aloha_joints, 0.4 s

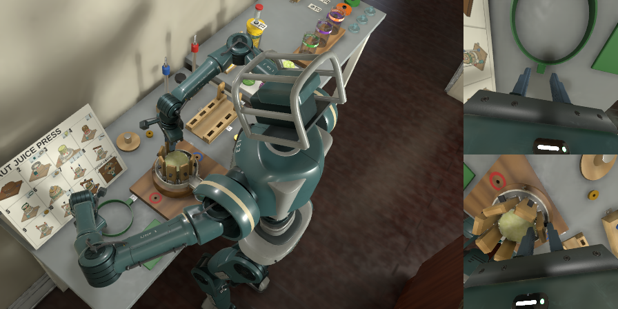R joints 96 11 -106 96 -86 75 16, 413 15 170, 1 -1 -100, 92 -39 1, 26. L joints 82 66 -112 95 -97 61 -58, 427 384 49, 1 0 -100, -100 0 -1, 39. Torso joints 454. Base. Camera -175 659 1395, 26 -50 -82, -80 -59 11
[1.438, 1.150, -1.959, 1.663, -1.692, 1.058, -1.019, 0.36, 1.677, 0.191, -1.854, 1.667, -1.497, 1.305, 0.277, 0.24, 0.454, 0.000, 0.000, 0.000]

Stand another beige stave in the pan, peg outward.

[1.438, 1.150, -1.959, 1.663, -1.692, 1.059, -1.017, 0.36, 1.752, 0.278, -1.801, 1.744, -1.436, 1.371, 0.232, 0.29, 0.454, 0.000, 0.000, 0.000]
